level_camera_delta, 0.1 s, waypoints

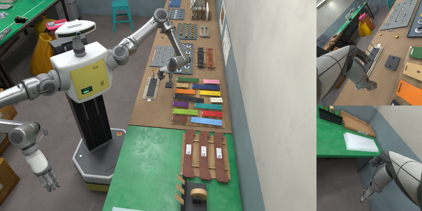R -508 949 559, 0 100 0, 62 0 -78, 104, tips 9 -10 133, 25 112 135, 7 113 135, -11 113 131. L 38 1034 1389, 0 100 -2, 74 -1 -68, 71, tips 12 -8 134, 26 -94 136, 7 -94 135, -11 -44 71. Base. Camera 1139, -1 68 73, 100 2 0

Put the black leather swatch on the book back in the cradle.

R499500501500500500500 L528499483501519499494t500495500i500503500m500504500r500500500 B500500499
